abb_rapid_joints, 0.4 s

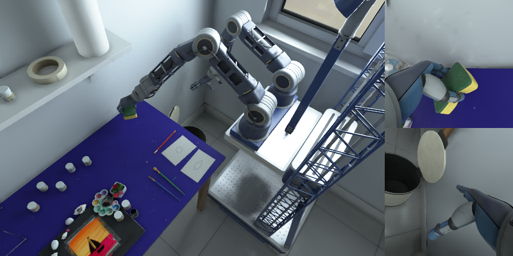R joints 4 63 -2 110 -61 -31 13, 669 -105 608, -5 -5 -100, 71 70 -8, 81, tips 13 -11 103, 22 120 82, 4 129 86, -15 122 82. L joints 9 45 -25 98 63 -2 -31, 749 449 834, 13 6 -99, -60 -79 -12, 45, tips 13 -8 105, 17 -66 106, 3 -65 105, -11 -62 102. Torso joints 445. Camera 2 882 1796, 36 -47 -81, -77 -64 3
T_ROB_R: MoveAbsJ [4.0,62.9,-2.5,110.2,-60.9,-30.6,13.1], vmax, fine, tool0;
T_ROB_R: g_MoveTo 80.6;
T_ROB_R: Set_thumb [12.7,-10.7,103.1];
T_ROB_R: Set_index [22.3,120.2,82.1];
T_ROB_R: Set_middle [3.7,128.8,85.6];
T_ROB_R: Set_ring [-14.9,121.7,81.9];
T_ROB_L: MoveAbsJ [9.4,44.8,-24.9,97.8,63.3,-1.5,-31.1], vmax, fine, tool0;
T_ROB_L: g_MoveTo 44.6;
T_ROB_L: Set_thumb [13.2,-8.3,104.9];
T_ROB_L: Set_index [17.4,-66.0,105.7];
T_ROB_L: Set_middle [3.3,-65.1,105.3];
T_ROB_L: Set_ring [-11.1,-62.2,102.4];
Set_torso [445.0];

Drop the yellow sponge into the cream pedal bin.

T_ROB_R: MoveAbsJ [3.9,62.9,-2.5,110.2,-60.8,-30.6,13.1], vmax, fine, tool0;
T_ROB_R: Set_thumb [12.5,-10.3,103.3];
T_ROB_R: Set_index [22.6,122.3,78.7];
T_ROB_R: Set_middle [3.7,129.7,84.8];
T_ROB_R: Set_ring [-14.9,121.9,81.7];
T_ROB_L: MoveAbsJ [15.5,34.2,-6.5,115.6,51.7,-15.4,-27.1], vmax, fine, tool0;
T_ROB_L: g_MoveTo 29.7;
T_ROB_L: Set_thumb [12.2,-15.8,104.7];
T_ROB_L: Set_index [17.4,-63.4,105.4];
T_ROB_L: Set_middle [3.4,-63.6,104.9];
T_ROB_L: Set_ring [-10.9,-58.9,101.8];
